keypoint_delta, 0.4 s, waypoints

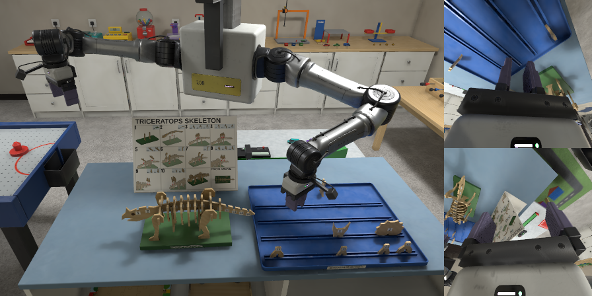R -514 394 935, 0 100 0, -73 0 69, 94. L 229 646 706, -1 100 1, -78 0 -62, 24. Base. Camera 813, 0 53 84, 100 0 0

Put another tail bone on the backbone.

R500500500 L653519473516500488489499511
